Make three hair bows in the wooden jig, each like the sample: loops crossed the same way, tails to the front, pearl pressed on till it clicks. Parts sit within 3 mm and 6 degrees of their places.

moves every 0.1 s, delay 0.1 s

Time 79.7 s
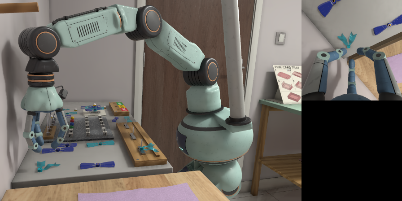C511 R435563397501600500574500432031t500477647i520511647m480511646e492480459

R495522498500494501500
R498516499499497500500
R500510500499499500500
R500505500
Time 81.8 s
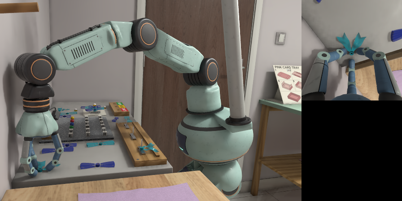C511 R433577396500600500580500440027t500479647i519511647m481511646e489488457

Rt500506500i495497500m504498500
Rt500506500i495497500
Rt500506499i494496499m504498500
Rt500507499i494496499m504498500
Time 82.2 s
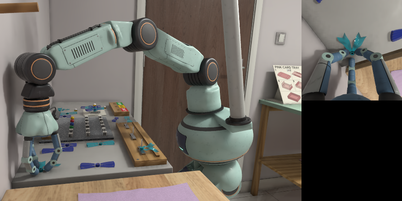C511 R433576396500600500580500440018t500484648i516510648m485509646e489488457

Rt500507499i493495499m504498500
Rt500507499m504497500
Rt500508499i492494498m504497500
Rt500509498i491494497m504497500
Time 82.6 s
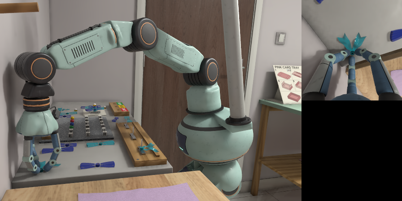C511 R433576396500600500580500440012t500487649i514509649m490506647e489488457

Ri491493497m504498500
Ri490493497m505498500
Rm504498500
Ri493494496m502499499
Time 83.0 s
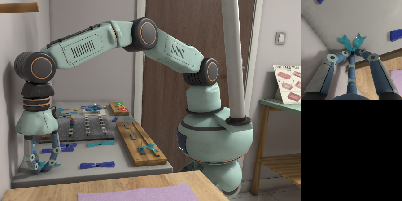C511 R432576396500600500580500440007t500489649i513510650m494504647e489488457

hold
R500503499
hold
hold
hold
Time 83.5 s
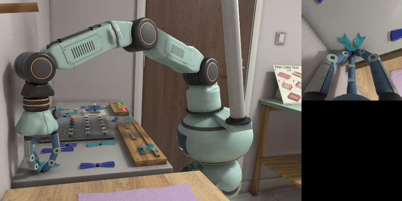C511 R432576396500600500580500440006t500490649i512509649m494504647e489488457

R500501499t500503499i497497499m500500499
Rt500499500i500500501m501500500
Rt500498500i502501500m498501500
R500502500t500496499i504502499m496502500
Rt500489499i508504498m491505500
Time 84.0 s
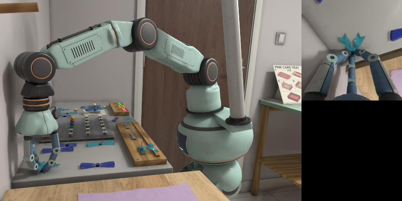C511 R432576396500600500580500440007t500489649i513510650m494504647e489488456

Rt500486498i511505498m489506500
Rt500490498i511504498
Ri505501499
Rt500502500i497497500
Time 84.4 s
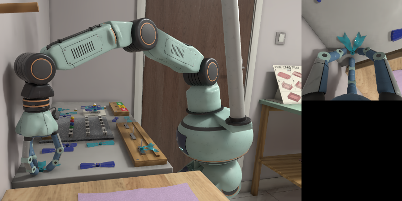C511 R432577396500600500580500440029t500476647i522514647m484509646e489488456

Rt500503500
Ri495497500
hold
R501499500500499500500
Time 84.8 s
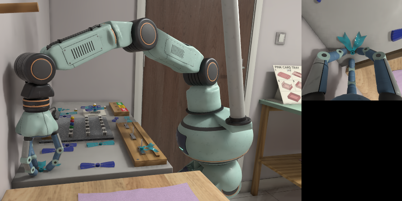C511 R432577396500600500580500440028t500478647i520511647m482510646e489488457

R501499500500498500500
R501500500500498500500
R502501501500498500500
hold
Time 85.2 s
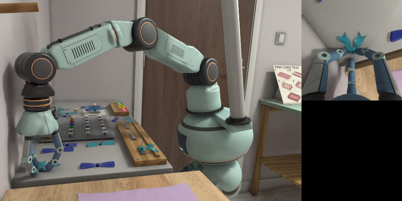C511 R433576396500600500581500441027t500478647i518511647m482510646e489488457

R500500500500499500500
hold
R500500500t500505500i496498500m504498500
hold
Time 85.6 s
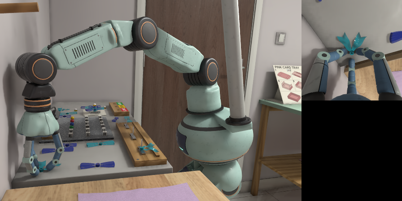C511 R433577396500600500582500443027t500478647i518511647m482510646e490487457

Rt500505500i496498500m504498500
Rt500505500i495497500m504497500
Rt500505500m504497500
Rt500505500i495497500m504497500
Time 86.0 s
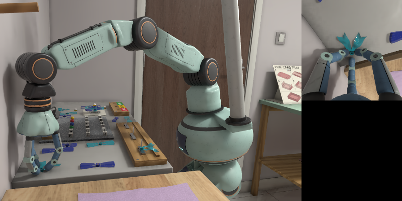C511 R433576396500600500582500443017t500484647i515509647m486508647e490487457

Rt500506499i494496499m505498500
Rt500507499i494495499m505498500
Rt500507499i493495499m505498500
Rt500507499i493494498m505497500
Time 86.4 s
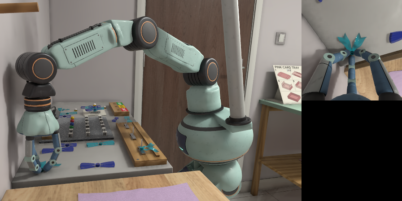C511 R433576396500600500582500443009t500487648i512508648m491505647e490487457

Rm503498499
Rt500504498i495495497m501499499
hold
hold
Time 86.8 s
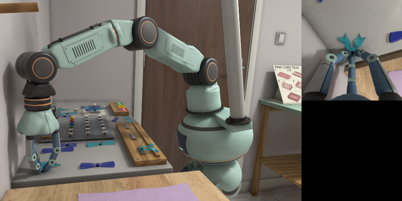C511 R433576396500600500582500443005t500489649i511508649m494504647e490487457

hold
hold
Rt500502499i498498499
Rt500500501i500500501
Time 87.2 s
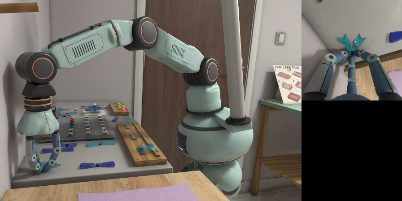C511 R433576396500600500582500443006t500489648i511508649m493504647e490487457

Rt500498500i502501500m498501500
R500501500t500496499i504502499m496502500
Rt500490498i508504498m490506500
Rt500486498i512505497m488507500
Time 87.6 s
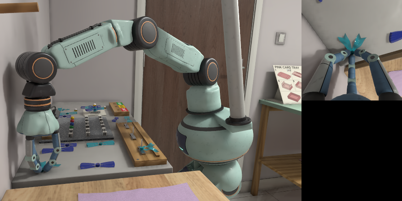C511 R433576396500600500582500443009t500487648i512509649m492504647e490487457

Rt500491499i508503498m490506500
Rt500497500i503500499
Rt500501500
hold
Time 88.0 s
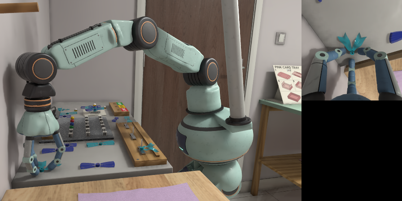C511 R433576396500600500582500443032t500475646i521513646m481511646e490487457

Rt500501500
hold
Rt500505500i496498500m504498500
hold
Rt500504500i496498500m504498500
Rt500504499i496497498m505497498
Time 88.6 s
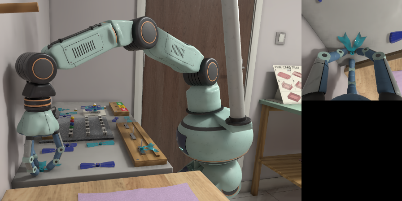C511 R433576396500600500582500443025t500480647i518511646m482510647e490487457

Rt500511495i486492493m514492492
Rt500504499i495497498m505497498
Rt500507496i490494495m509494495
Rt500494503i507504504m492504504
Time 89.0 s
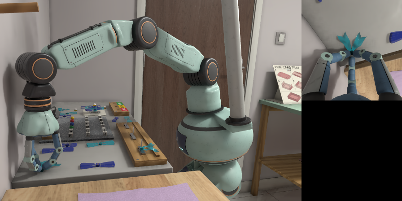C511 R433576396500600500582500443005t500488644i509505642m492505642e490487457

Rm492504504
Rt500493504i508505505
Ri504502502
hold
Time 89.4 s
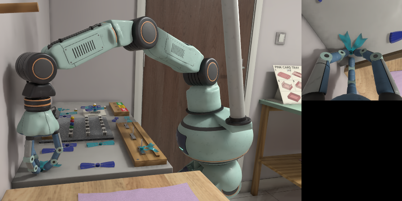C511 R433576396500600500582500443018t500483646i514509646m486508646e490487457

hold
Rt500500499
R500501500500502500500
R500501500500506500500
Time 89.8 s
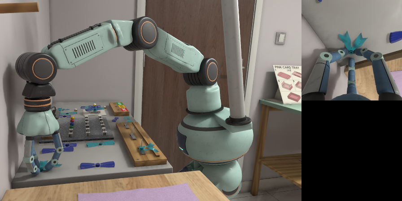C511 R433576396500600500582500443021t500482647i516509647m485509646e490487457

R499500501500509500500
R499500501500510500500
R499500501500508500500
hold
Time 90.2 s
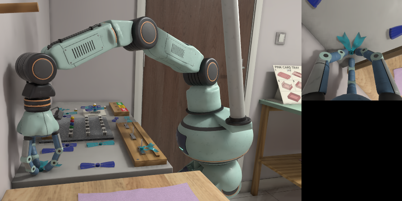C511 R433577396500600500574500433021t500482646i516509647m484509646e489487457

hold
Rt500504500i495497500m504498500
hold
Rt500504500m504498500
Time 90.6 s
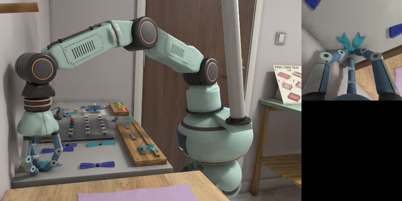C511 R433577396500600500573500431017t500483646i514508647m486508647e489487457

Rt500504500i495497499m504498500
Rt500505500i494497499m504498500
Rt500505500i494496499m504498500
Rt500501500i499498499m505498500
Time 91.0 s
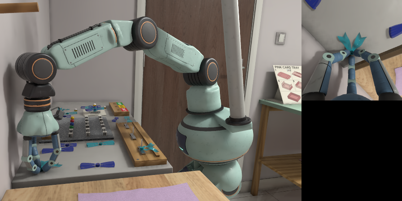C511 R433576396500600500573500431009t500486647i511508648m490506647e489487457

Rm504497500
Rm505497500
Rt500504498i496496498m500500499
R500501500
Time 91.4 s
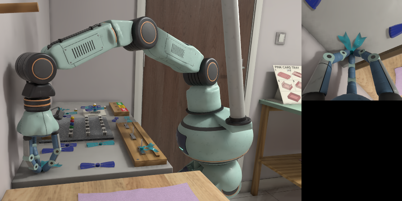C511 R433576396500600500573500431007t500486648i511507648m494503647e489487457

hold
Rt500504499
hold
hold
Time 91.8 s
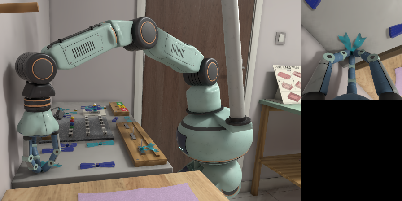C511 R433576396500600500573500431006t500487647i510507647m493504646e489487457

R500500500
R500498500
R500495500
R500491500
R500481500500502500500
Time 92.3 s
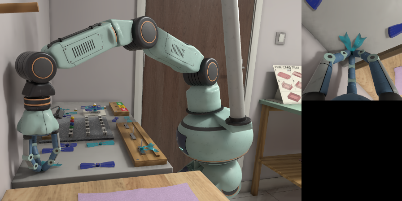C511 R433575396500600500573500431006t500488647i509507647m493504646e490487457

R500472500500505500500
R501467500500507500500t500504500i496498500m503498500
R503467502500508500500
R507474507500508500500t500505500i496498500m504498500
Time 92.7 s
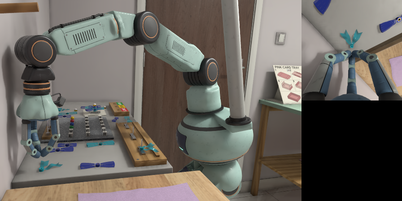C511 R433565396500600500568500427002t500491646i507504646m493504646e491482458

R512483513500507499500t500502499i497499499m502499499
R518492519500509499500t500503498i497498498m503498498
R514497515501507500500i496498498m504498498
Rt500503499
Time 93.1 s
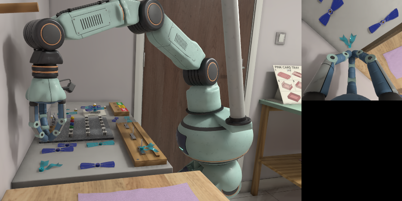C511 R438557401500600500559500419000t500492647i507504648m493504647e494470463

R501501500
hold
Ri496498498
R500501500i497498498m503498498
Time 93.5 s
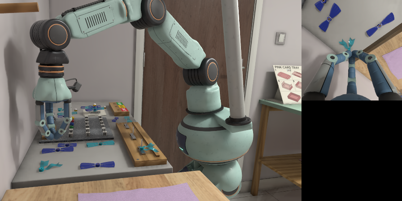C511 R439557403500600500557501418000t500492647i507504648m493504647e495468464

R498504498t500498499i501500499m499501499
R496508496500499500500t500490499i508505499m491505499
R493515493500496500500t500486499i512507499m487507499
R490520490500492500500t500488500i512507500
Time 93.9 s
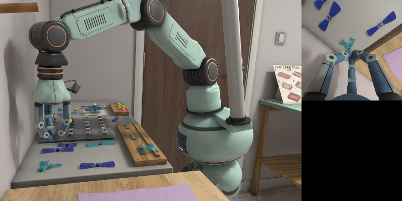C511 R438558402500600501557501418004t500489647i508505647m492505647e495470464

R489524489500489500500t500493500
R490523490499489500500
R492520492499491500500
R495516495500494500500
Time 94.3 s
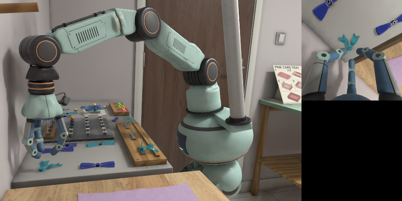C511 R434568398500600500568500427029t500477647i520511647m481511646e491481459

R498511498
R499507500
hold
R500501500
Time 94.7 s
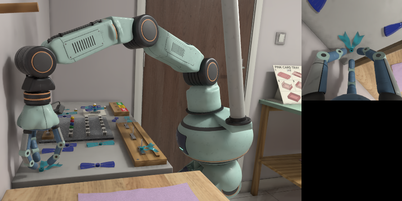C511 R433573397501600500572500431030t500477646i520512647m480511646e490486457

hold
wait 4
R500504500t500502500i499499499m501500500
R500507500t500501500i498499499
R499508499t500504500i497498500m503498500
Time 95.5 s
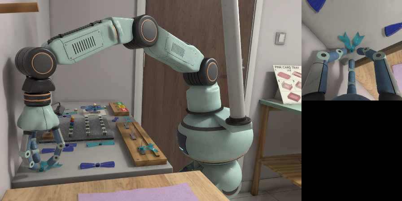C511 R433574397500600500572500431030t500477646i520512647m480511646e490486457

R499506499t500501500i499499500m501500500
R500503500t500502500i498499500m502499500
hold
Rt500501500i500501500m499500500
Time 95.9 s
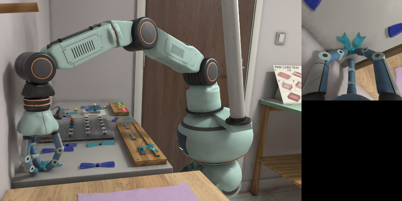C511 R433576396500600500572500431025t500480646i518510646m482510646e489487457

Ri499500500m501499500
Rt500504500i497498500m503498500
Rt500505500
Ri496498500m504498500
Rt500505500i496498500m504498500
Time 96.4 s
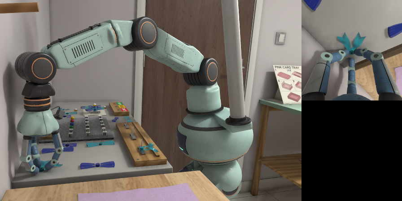C511 R433576396500600500572500431017t500485646i515509646m485509646e489487457

Rt500505500i496498500m504498500
Rt500505500i496497500m504498500
Rt500505500i496497500m504498500
R500501500t500500499i496497500m504498500
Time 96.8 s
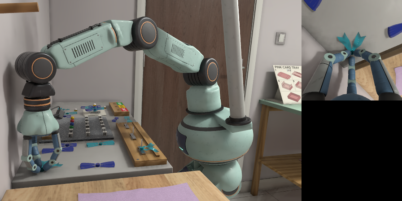C511 R433576396500600500572500431009t500489647i511507647m489506646e489487457

Rt500499499i495496499m504497500
Ri499499499m504497500
Rm504497500
Rt500502500i498498499m501500499
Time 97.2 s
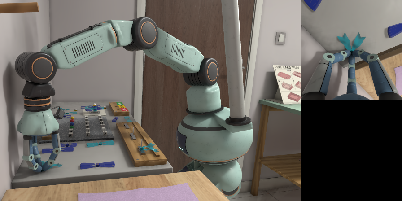C511 R433576396500600500572500431005t500488646i509506647m494503647e489487457

hold
Rm499501499
R500502500t500501499
hold
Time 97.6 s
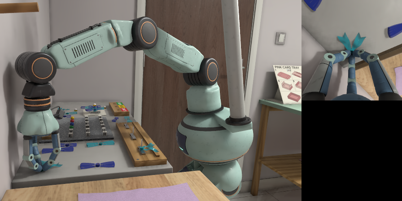C511 R433576396500600500572500431004t500489647i509506647m494504646e489487457

R500503500
R500504500
hold
hold
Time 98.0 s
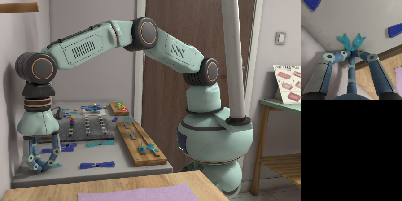C511 R433576396500600500572500431004t500489646i508506647m493504646e489487457

hold
R500501500i500499500
R500499500t500499500i501500500
R500499500t500498500i502501500m498501500
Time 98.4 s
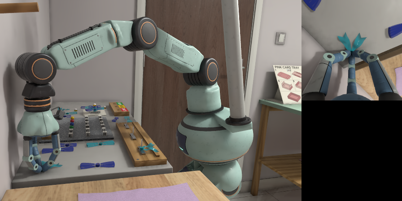C511 R433576396500600500572500431004t500489646i508506647m493504646e489487457

R500499500t500495500i504502500m496502500
Rt500491500i509505500m491505500
Ri508504500m491505501
Rt500496501
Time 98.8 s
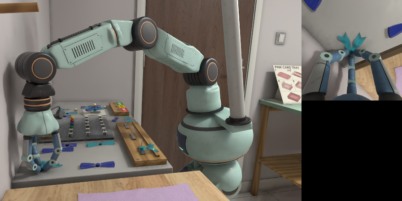C511 R433576396500600500572500431016t500482646i514509647m488507646e489487457

Ri502500500
hold
hold
R500500500498502501500t500501500m501500500
R500500501497503501500t500507497i492495496m508495496
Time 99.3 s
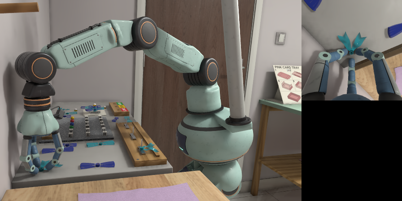C511 R433576396500600500572500431024t500480647i517510647m483510647e489487457

R500500502497503501500t500502499i499499499m501499499
R500500501498502501500t500509496i489494495m511494495
Rt500514493i483490490m517490490
R500500500499501500500t500518490i478488485m522488485
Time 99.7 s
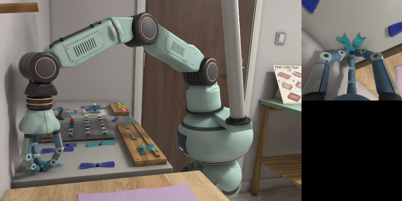C511 R433576397499600496569498428014t500484645i513507645m488507645e490484459

R500501500t500493504i508505505m492505505
Rt500491505
R500502500i509506505m491506505
Ri509506505
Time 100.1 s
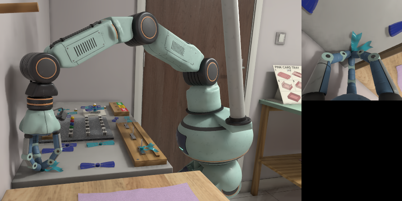C511 R433576397499600495568498427007t500486645i508504643m490506645e490483459

Ri509506504
Ri510506505
Ri511507506
Ri511507506
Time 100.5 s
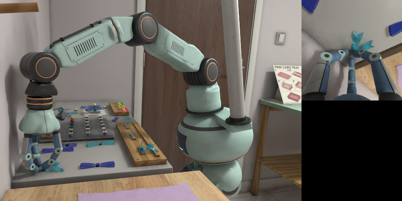C511 R433576397499600495568498427015t500483647i510506643m485508647e490483459

Ri512507506
Ri513507506
Ri513508506
R501502500i514508506
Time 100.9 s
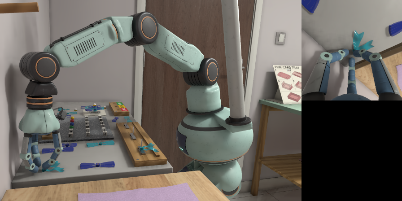C511 R432576397499600495568498427016t500483647i511507645m485509647e490483459

R502499500501500499500t500494500i519512505m495503500
R502495500502500499500i521512505
R501493499503500499500i517510503
R500492499i506503500
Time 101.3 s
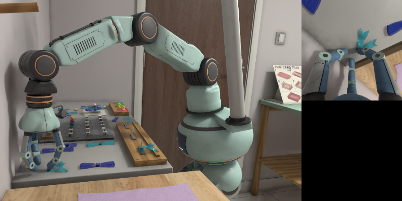C511 R433575397499600497568498427031t500479647i525515649m482510646e490483459

R500493500502500500500i493496497
R500495500i489493497
Ri490494497
hold
